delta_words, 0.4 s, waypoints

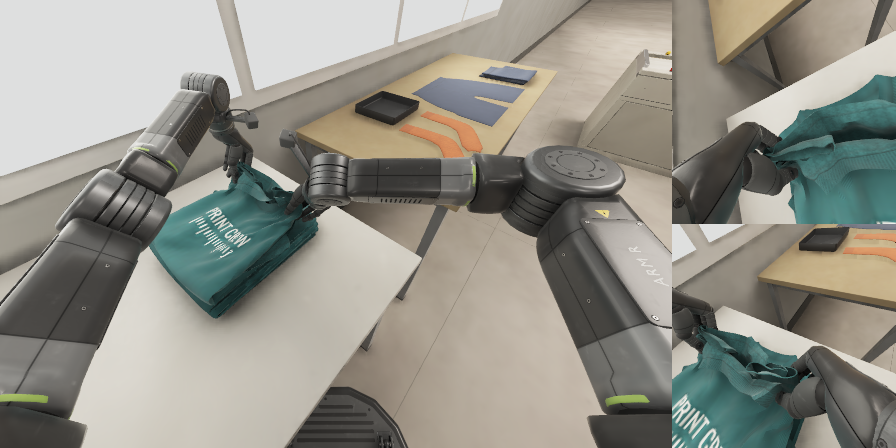R -112 400 406, -69 72 4, 38 32 87, 2, tips 12 39 124, 16 57 126, 3 56 126, -13 50 122, -28 51 109. L -277 401 532, -28 88 -38, -30 -46 -84, 2, tips 21 -37 125, 27 -54 126, 4 -52 125, -13 -47 122, -28 -49 109. Base. Head 0 42. Camera 1309, 0 75 66, 100 0 0

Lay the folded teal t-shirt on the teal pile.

R right 2 down 9 away 4 tipnear 1 tipleft 1 close 2t507533483i504479491m501489495r500499500l500500500 L down 10 away 2 tipnear 1 tipleft 1 close 2t499465483i492519491m500509495r500500500l500500500 B500500500
